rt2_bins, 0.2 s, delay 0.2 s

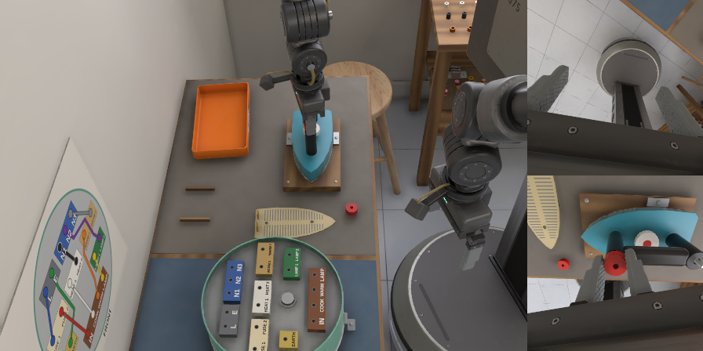R 457 -230 923, 1 0 -100, -8 -100 0, 26. L 348 201 1051, 0 0 -100, 0 -100 0, 110. Base. Camera 713 675 1930, -9 -62 -78, -96 27 -10

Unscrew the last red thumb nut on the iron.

0 128 128 128 127 128 218 227 128 128 128 128 128 128 0 128 128 128
